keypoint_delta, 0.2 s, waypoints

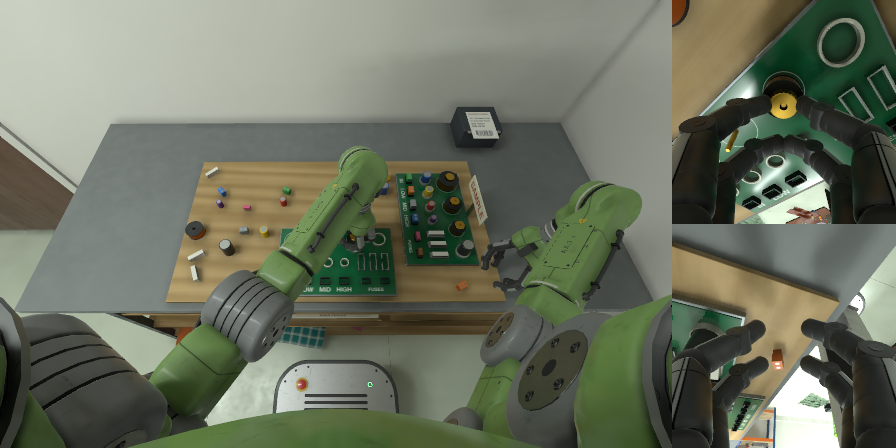R 377 674 254, -32 94 -12, 36 0 -93, 29, tips 18 -23 147, 18 22 146, -18 22 146, -18 -23 146. L 35 684 345, -5 100 -6, 74 0 -68, 18, tips 19 16 146, 18 -18 146, -18 -6 142, -18 6 141. Base. Head 0 60. Camera 737, 0 87 50, 100 0 0

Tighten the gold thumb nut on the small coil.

R500500500499500504502500496t500500500i500500500m500500500r500500500 L498500503475500512516499503t500490496i500513496m500501501r500499501 B500500500
